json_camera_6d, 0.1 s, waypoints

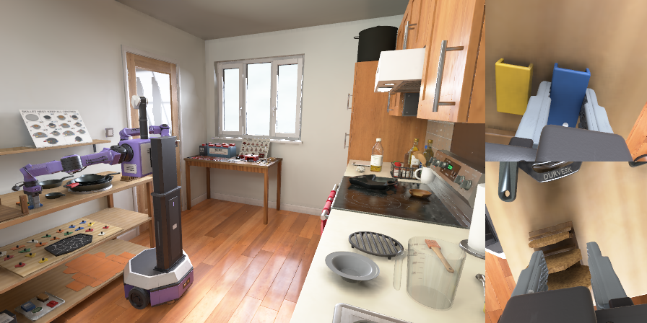R -1016 -31 2195, -14 99 -4, -86 -10 49, 44. L -1250 264 1573, 0 98 18, 90 8 -42, 33. Base. Camera 574, 0 -98 -19
{"right": {"position": [-1.016, -0.031, 2.195], "rotation": [-0.485, -0.104, -0.868, -0.864, -0.097, 0.494], "gripper": 0.044}, "left": {"position": [-1.250, 0.264, 1.573], "rotation": [0.425, -0.168, 0.889, 0.905, 0.076, -0.419], "gripper": 0.033}, "base": [0.000, 0.000, 0.000]}

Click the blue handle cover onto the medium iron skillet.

{"right": {"position": [-1.015, -0.031, 2.195], "rotation": [-0.488, -0.107, -0.866, -0.861, -0.100, 0.498], "gripper": 0.044}, "left": {"position": [-1.244, 0.199, 1.575], "rotation": [0.425, -0.164, 0.890, 0.905, 0.084, -0.417], "gripper": 0.023}, "base": [0.000, 0.000, 0.000]}
